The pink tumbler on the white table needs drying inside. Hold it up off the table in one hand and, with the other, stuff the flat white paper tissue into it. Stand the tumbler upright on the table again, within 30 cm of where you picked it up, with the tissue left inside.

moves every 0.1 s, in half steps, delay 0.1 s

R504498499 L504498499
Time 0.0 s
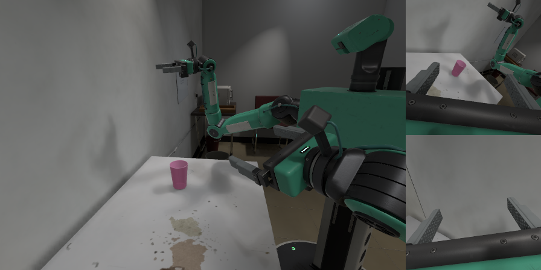C518 R456499478409507458458487590110e522579536 L528536349453507588581464547110e633581290

R504492499 L504494499
R504482499e500484500 L504482501e498486501
R504468501e499472498 L502468501e499470502
R504454501e500458500 L504454501e496458501
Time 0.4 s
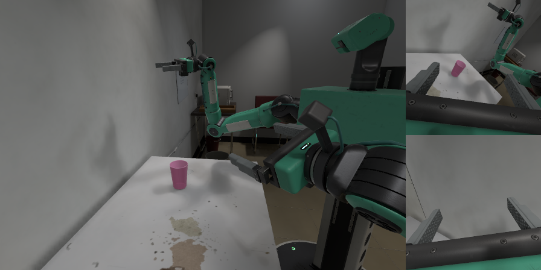C518 R456497478409507458458487590110e522578536 L528534349453507588581464546110e633580290

R504444501e499446504 L504446499e494454500
R504446499e499446504 L504446499e494454500
R504454499e501454502 L502454499e496456501
R504458499e499460498 L502460499e498460501
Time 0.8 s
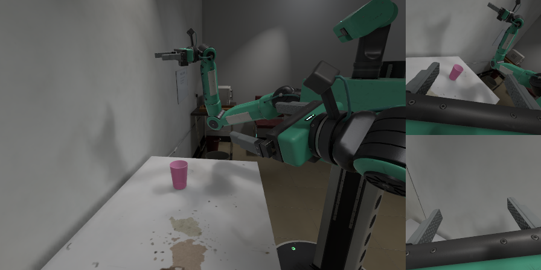C518 R456486478409508458458487590110e521567537 L528523349453507588581464546110e632570290

R504458501e499462498 L504460499e498462501
R504458499e500462500 L504460499e498462501
R504458499e500460500 L504458501e498460501
R504458501e500462500 L504460501e499462502
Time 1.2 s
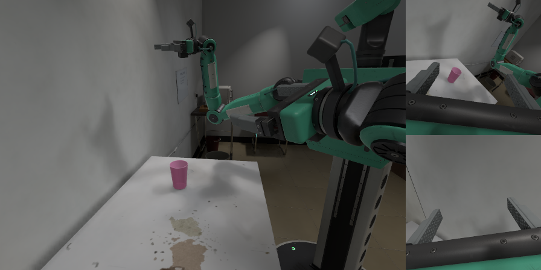C518 R456478478409508458458487590110e521559537 L528515349453507588581464546110e632561290

R504458501e500460500 L504458499e499462502
R504462499e501464498 L502462499e499462502
R504472499e502478493 L502474499e501470502
hold
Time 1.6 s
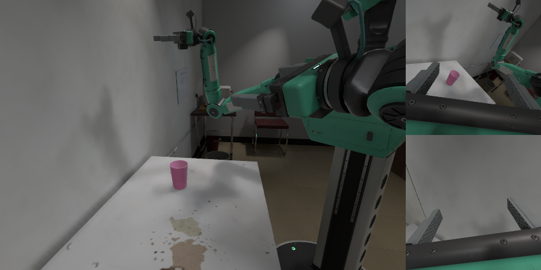C518 R456470478409507458458487590110e522550537 L528506349453507588581464547110e632553290

L504498499
hold
hold
hold
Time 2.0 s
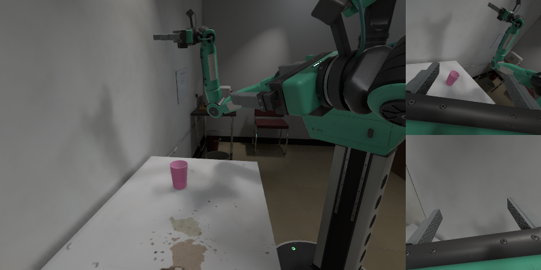C518 R456469478409508458458487590110e522550536 L528506349453507588581464546110e633551290

R509522502501498498500 L504496501
R513552502504498493500
R516580504506498486500
R520594504507496483500
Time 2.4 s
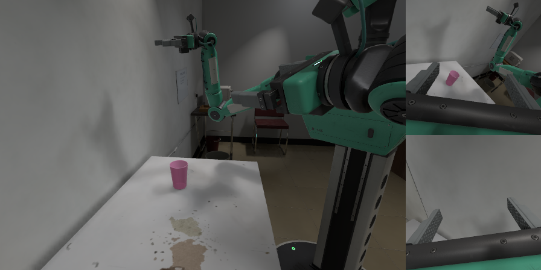C518 R458477479410512458456487589110e523554534 L528506349453507588581464547110e633551290

R523602506507496483500
R523604506507496483500
R523606506507496481500
R523606506507496481500
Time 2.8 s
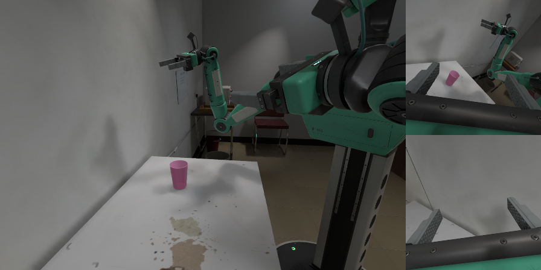C518 R462499480414525456452488587110e531570531 L528506349453507588581464546110e633551290

R523604506507496481500
R521604506509494483500
R521604506509494483500
R523606506507496481500
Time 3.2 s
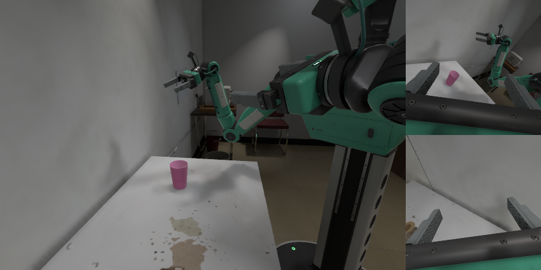C518 R466523482420538454447489584110e543583528 L528506349453507588581464546110e633551290

R523604506507496481500
R523604506507496483500e564538489
R523604508507496483500e565536487
R525604507509496481500
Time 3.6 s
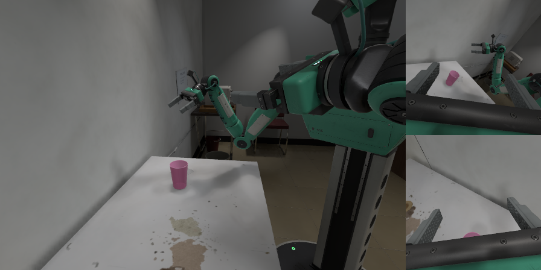C518 R470545483427551454444492582110e558593527 L528506349453507588581464546110e633551290

R523604508509496481500
R523606508507496483500
R523606508507496483500
R523602508507496483500e553514495
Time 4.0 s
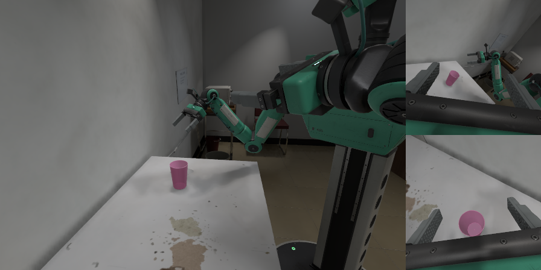C518 R474569485436562455440495580110e572598526 L528506349453507588581464546110e633551290

R523600506507496483500e546512494
R523594506507496483500e541508498
R519574507506496486500e529504500
R514550504503498491500e518502499
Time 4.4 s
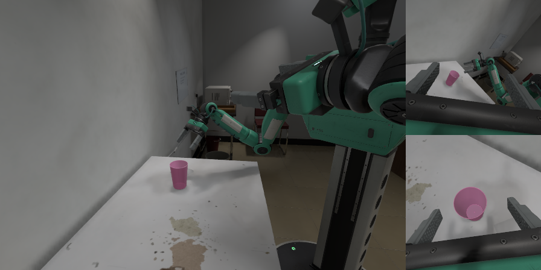C518 R479589486446572457437499578110e584601525 L528506349453507588581464546110e633551290

R507524502
hold
hold
hold
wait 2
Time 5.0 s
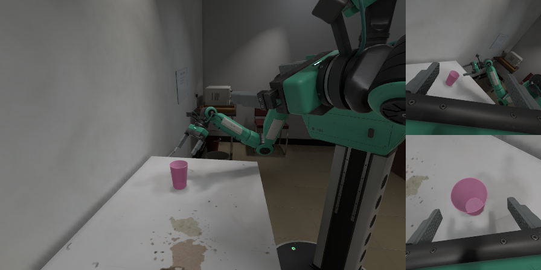C518 R479594486448574458437500578110e587601525 L528506349453507588581464546110e633551290

R504494501
hold
hold
hold
R499524490
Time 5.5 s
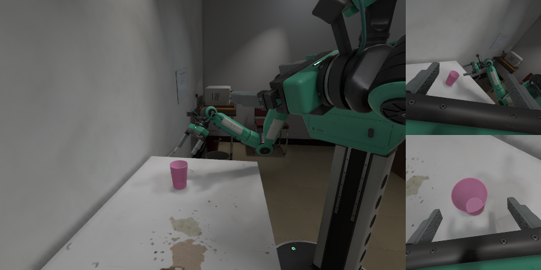C518 R480594486448574458437500578110e587601525 L528506349453507588581464546110e633551290

R494552481
R488574472
R484580467500500500500
R478574467e497518463
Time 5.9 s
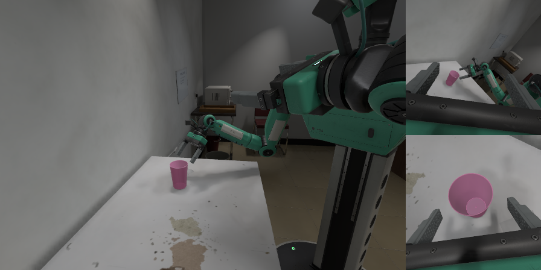C518 R477606482448574458437500577110e589603522 L528506349453507588581464547110e633551290

R474560470e488516466
R476544476e484510474
R480532481
R489516491
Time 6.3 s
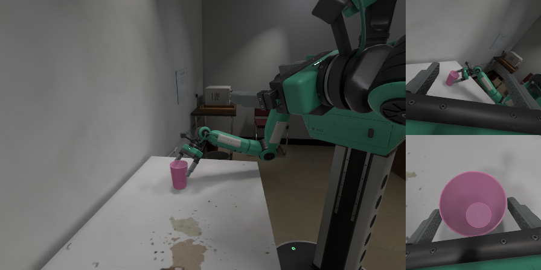C518 R472618476448574457437500577110e588606516 L528506349453507588581464546110e633551290

R497504497
hold
hold
R502498501500500500467
hold
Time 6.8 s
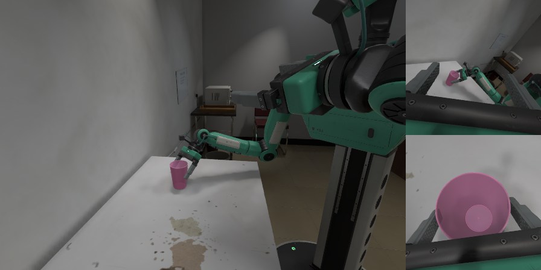C518 R471620475448574458437500578110e587606514 L528506349453507588581464546110e633551290

hold
hold
hold
hold
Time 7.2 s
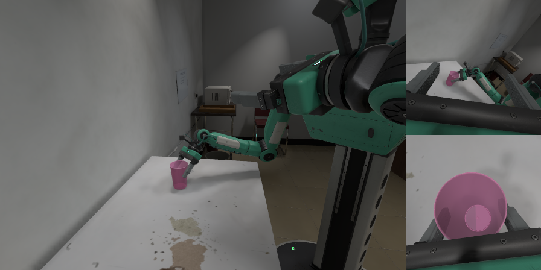C518 R471620475448574458437500577080e587606515 L528506349453507588581464546110e633551290

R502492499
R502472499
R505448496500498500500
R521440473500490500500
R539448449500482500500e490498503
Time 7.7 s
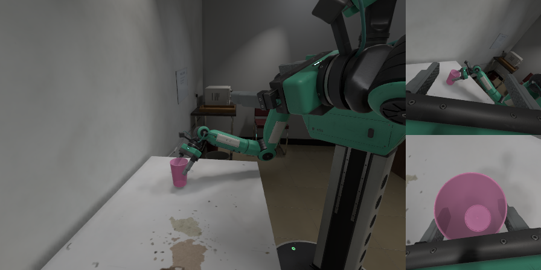C518 R471615475448574457436500577080e585606516 L528506349453507588581464546110e633551290

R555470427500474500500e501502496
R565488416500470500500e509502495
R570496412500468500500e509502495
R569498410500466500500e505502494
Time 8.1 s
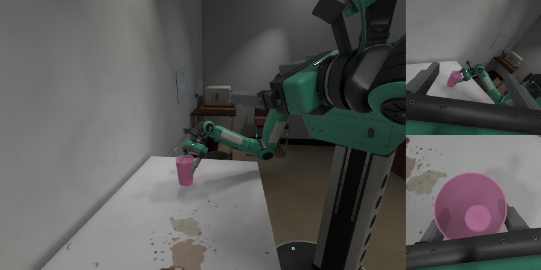C518 R481608461456575450424500565080e585606516 L528506349453507588581464546110e633551290

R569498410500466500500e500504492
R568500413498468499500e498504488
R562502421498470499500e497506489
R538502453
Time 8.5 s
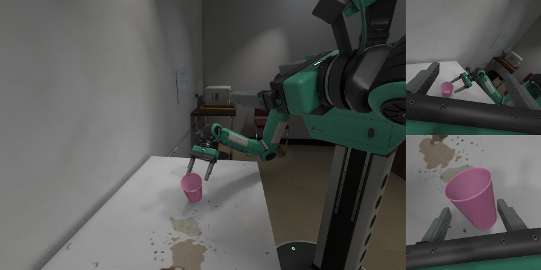C518 R496608442470575441411500545077e587606515 L528506349453507588581464546110e633551290

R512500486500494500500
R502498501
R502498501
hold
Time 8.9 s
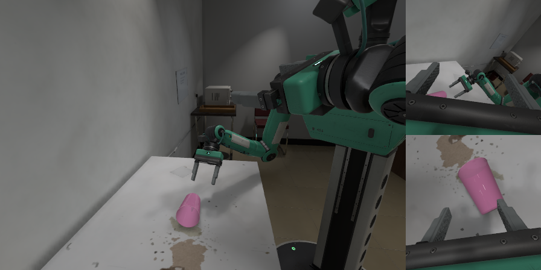C518 R501609436475575438407500538077e586607514 L528506349453507588581464546110e633551290

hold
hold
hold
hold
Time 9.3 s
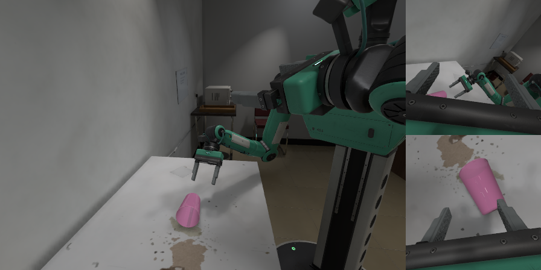C518 R501609436475575438407500538077e587607514 L528506349453507588581464546110e633551290

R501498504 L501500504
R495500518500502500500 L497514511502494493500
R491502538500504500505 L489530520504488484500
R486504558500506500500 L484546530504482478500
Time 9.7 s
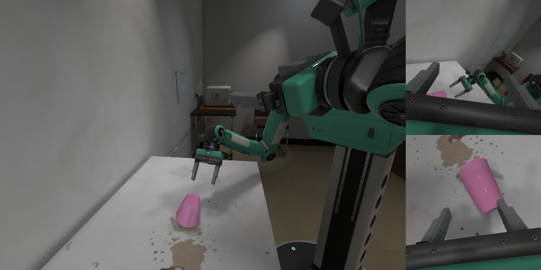C518 R500609437475575439408500538077e587606515 L527507350451507587579462547110e633551290

R482506572502506499508e511488528 L480554537505478474500
R478506580502506499500e508488527 L479560540505478469500
R477506582502508499504 L478560538505478469500
R477506582502508499500 L478562538506476471500
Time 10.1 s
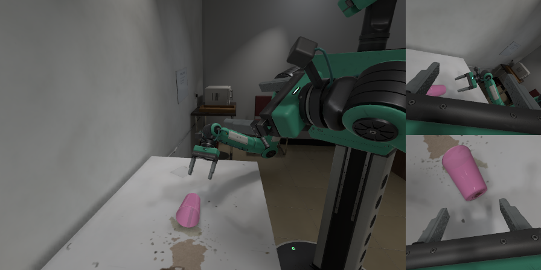C518 R496610451472575440409500542085e589604521 L523519357441515580563446556110e636550288

R479508584502508499503 L478562538506476471500
R479506584502508499500e507486523 L480562537505476469500
R479508582502508499504e504488520 L480560539505476469500
R479508582502508499500e500488521 L480560537505476469500
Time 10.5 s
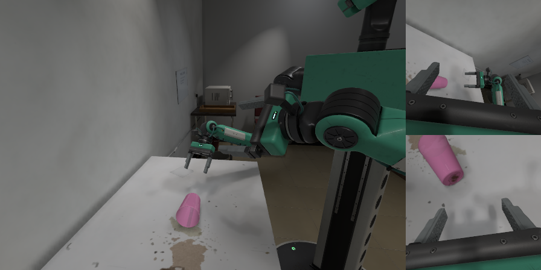C518 R491612469470576443412500547092e592600527 L517532365433525570539432562110e634544287

R479506582502508499503e498486521 L480562537505478469500
R477504582502508499500e496486520 L480562539505478469500
R479506582504508499504e494486521 L482562539505476469500
R480508581504508499500e493486519 L482562537505476469500
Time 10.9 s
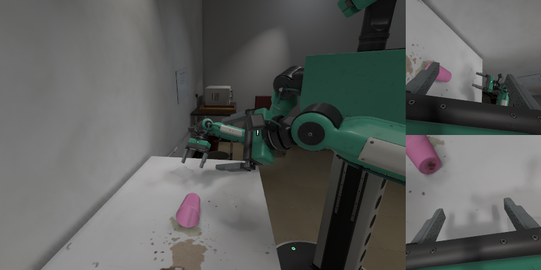C518 R486613486467577445415501552099e592597532 L512546374429538559512424563110e627540289

R479506582502506499503e491486519 L482562537506476471500
R479506582502506499500e489486518 L484562538506476471500
R480506581502508499503 L484562538505476469500
R481504577502508501500 L484562538505476469500
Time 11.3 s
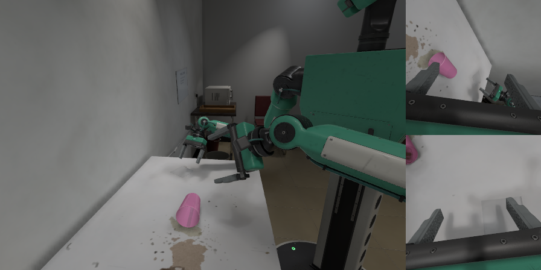C518 R481616504465578448417501556106e590594536 L508560382430552549483421559110e617544296

R483504568502506501500 L484562538505476469500
R486502552502504499500 L484562538506476471500
R492500536502504499500 L484562538506476471500
R499500517 L486560538506478471500
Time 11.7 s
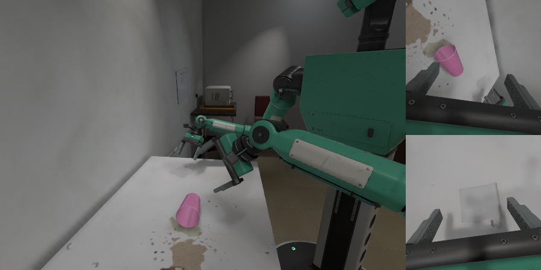C518 R476617518463578450420500560109e588591540 L504574390435565540456426551110e607551306

L487560539505478469500
R502496499 L487560539503476470500
L487560539503476470500e458512561
L487560539506478471500e460510562
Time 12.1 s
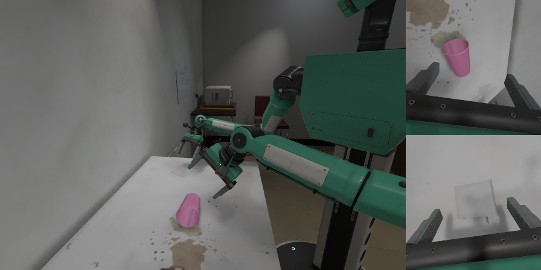C518 R476617521463579451421500561109e588591540 L500587399445577532433437538110e598555318

L487560539506478471500
L487558539506478471500
L488554537505478474500
L492542530504482478500
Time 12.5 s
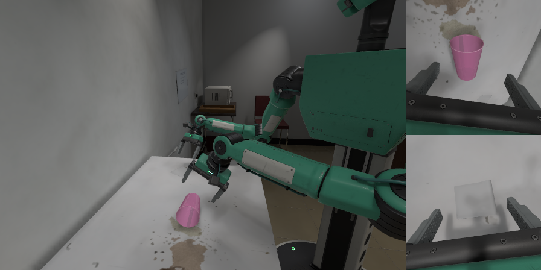C518 R476617521463579451421500561109e588591540 L496601407459587528415452523110e590558332

L496528520502488485500
L498512509500494494500
hold
hold
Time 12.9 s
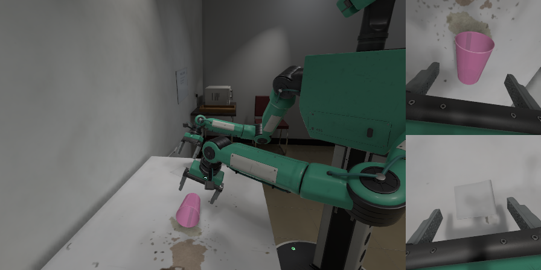C518 R476617521463579451420500561109e588591540 L494608412467591526408463513110e586559341

hold
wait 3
L504496499
hold
hold
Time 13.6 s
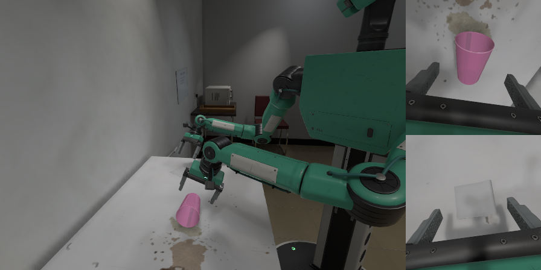C518 R476617521463579451420500561109e588591540 L494608412467591526408462513110e587559341

hold
R495512491500500500491 L499516511502500499497
R490528480500500500473e486514481 L494534521502500499493
R483544470 L489554533
R479554466500502500462 L483562534500498500497
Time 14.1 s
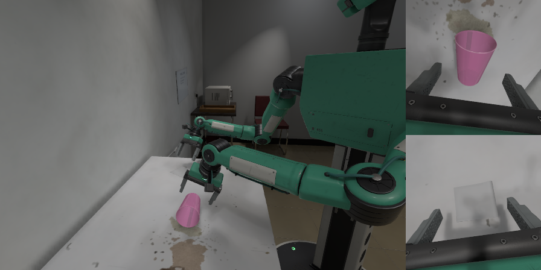C518 R475620519463579451420500561109e587592539 L494612414467591527408463513103e586561343

R480554468 L484558532
R486548475 L488548522
R493536485 L489540514
R500526494 L490536509501500502496
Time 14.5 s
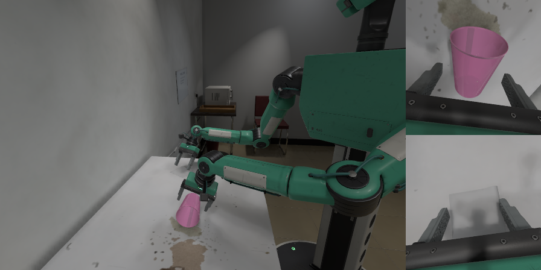C518 R470632512463579451421501561073e584595534 L490624421467591526408463512100e585565354

R502520499 L490530509
R502516499e495508489 L492526509e490494530
R502508499 L496514507
hold
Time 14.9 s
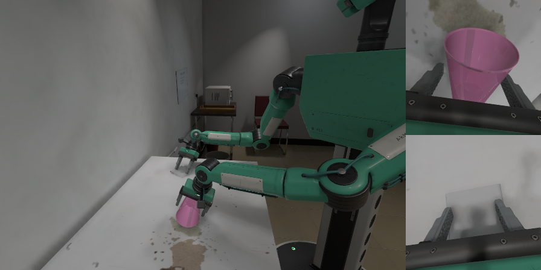C518 R469636511462579451421500561071e583596532 L487632423467590527408463512096e584565360

L502500499
hold
hold
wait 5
L502498499500500500492
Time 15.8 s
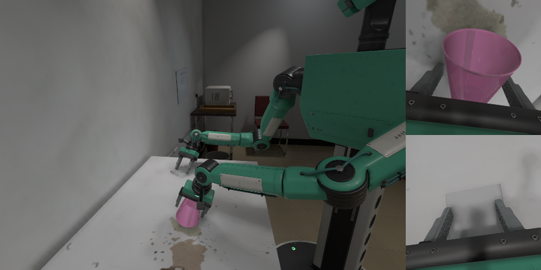C518 R469636511462578451421500561071e583597532 L487632423467590527408462512096e584565361

hold
R504504501501500498490 L502498501500500500485
R504504501501500498490
R502504499500500500490
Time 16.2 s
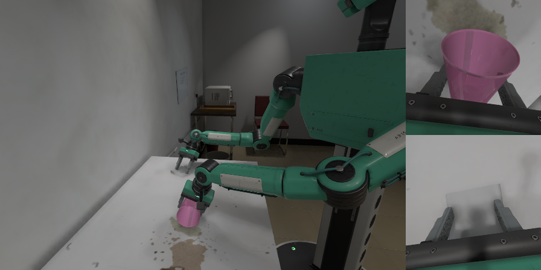C518 R470636512462579451421500561061e583597532 L487632423467590527408463512076e584565361

R504504499500500500490
R504504499499500498490 L502498499500500500496
R504504499499500498490
R502504499500500500490
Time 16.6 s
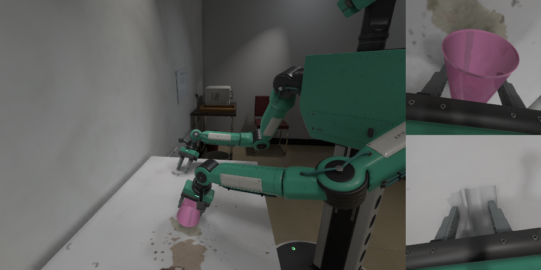C518 R469636512462578451421500561042e583597532 L487632423467590527408463512075e584565361

R504504499502500499490
R504504499501500498490
R504504499499500498490
R504504499499500498490
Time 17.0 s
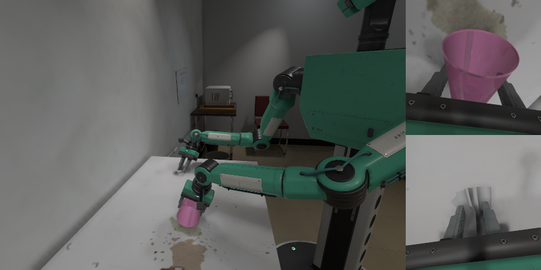C518 R469636512462579451421500561022e583597532 L487632423467590527408463512075e584565361

R504504499500500500490
R504504499500500500491
R504504499499500498494
R504504499499500498495
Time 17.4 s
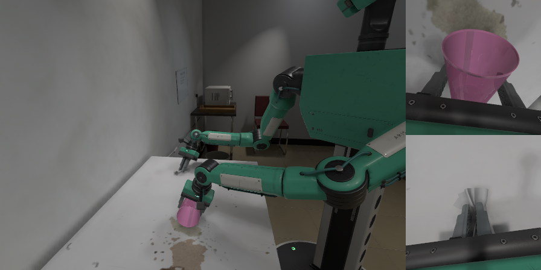C518 R469636511462578451421500561004e583597532 L487632423467590527408463512075e584565361

hold
hold
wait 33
R502502499 L502494499498502501500
R502494499 L504480499495508504500
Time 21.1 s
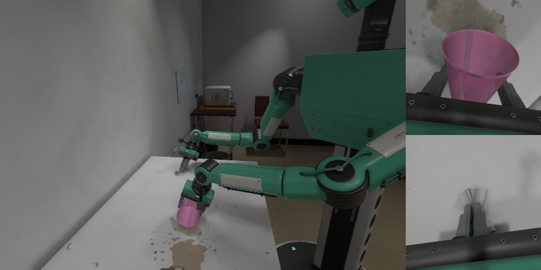C518 R469636511462578451421500561003e583597532 L487632423467591527408463512075e584565361

R504484499 L503460497490514509500
R504468499 L504444493485520513500
R502456499 L504438493484526515500
R502450501e492492509 L505446494482528516500
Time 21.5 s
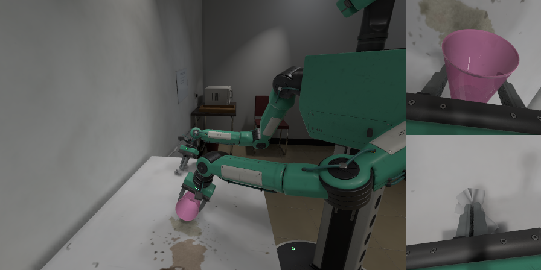C518 R470632511462579451421500561003e583596533 L487624422463590523413458526075e583562356

R502446499e492492509 L503460497482528516500
R503444495e491492511 L501474498482528516500
R505444490500498500500e491490511 L501482496480528516500
R510446484e492492509 L501488496480528516500
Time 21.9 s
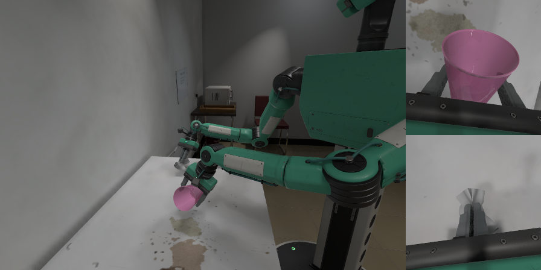C518 R470621511463579451421500561003e582594536 L487616421457588519426454550075e581557351

R510448478500498500500 L501490498482528516500
R514454471500496500500 L503492497482528516500
R516458464500494500500 L501492498482528516500
R519464459500494500500 L501492496482528516500
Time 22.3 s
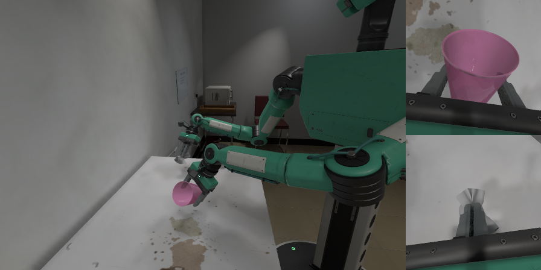C518 R472611506464579451419500559003e582592538 L487615421450585516445455570075e581554348

R518468457498494501500 L501490498480528518500
R520472456498494501500 L502490499482528518500
R520472456500494500500e494504493 L502490499482528516500
R520470456500494500500 L501490496480528516500
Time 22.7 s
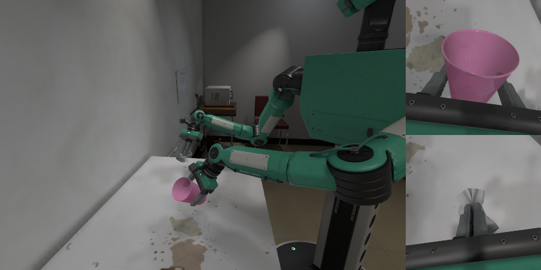C518 R476605497466579449417500556003e582592538 L487613420443581515466460585075e580551345

R522470454500494500500 L501490498480528516500
R522470454500494500500 L502490499482528516500e495478491
R520470456498494501500 L502490499482528516500
R520470456498494501500 L504490499482528516500
